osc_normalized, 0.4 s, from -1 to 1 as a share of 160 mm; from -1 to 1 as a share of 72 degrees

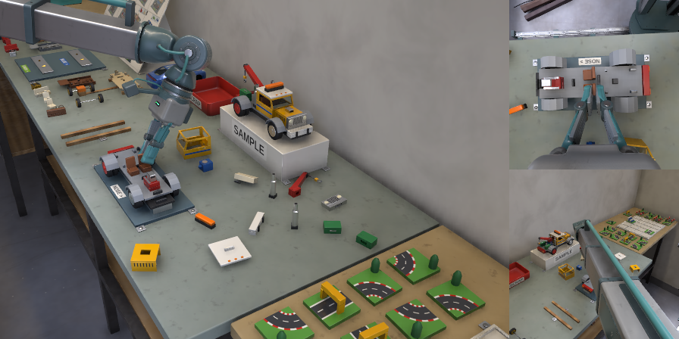R 617 -485 67, -51 -6 -86, -10 99 -1, 5. Base. Camera 386 -1425 620, 39 76 -53, 89 -45 1

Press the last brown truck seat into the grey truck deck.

[0.000, 0.000, 0.013, 0.000, 0.007, 0.000, 0.57, 0.000, 0.000, 0.000]
